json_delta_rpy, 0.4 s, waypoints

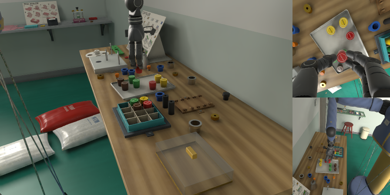R 666 -72 120, 1 0 -100, -71 -70 -1, 24, tips 0 -24 177, 15 23 178, -15 23 178. Camera 92 -931 460, 52 73 -45, 80 -59 -4

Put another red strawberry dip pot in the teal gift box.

{"arm": {"position": {"x": -121.3, "y": -106.5, "z": -1.4}, "rotation": {"roll": 0.1, "pitch": 0.4, "yaw": -1.1}, "grip": 0.06, "thumb": {"thumb_x": 0.0, "thumb_y": 6.5, "thumb_z": -1.8}, "index": {"index_x": 0.0, "index_y": -4.3, "index_z": -1.4}, "middle": {"middle_x": 0.0, "middle_y": -4.0, "middle_z": -1.3}}}
